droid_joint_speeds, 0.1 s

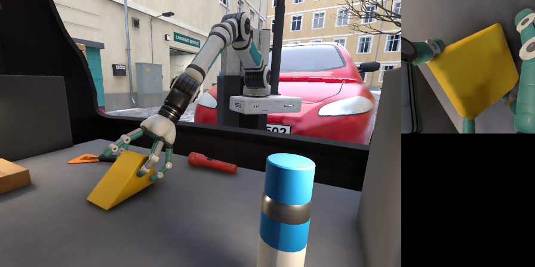R joints 47 54 75 138 -18 119, 564 -616 61, 24 -57 -78, 67 68 -29, 81, tips 0 -59 146, 89 -29 145, 28 40 147, -21 32 147, -90 -30 145. Torso joints 443. Camera 1117 -592 277, -94 25 -23, 26 97 0

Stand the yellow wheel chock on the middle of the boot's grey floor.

[-0.01, 0.08, -0.03, -0.12, 0.03, 0.13, 0.58, 0.000, 0.000, 0.000, 0.000, 0.000, 0.000, 0.000, 0.000, 0.000, 0.000, 0.000, 0.000, 0.000, 0.000, 0.000, 0.000]
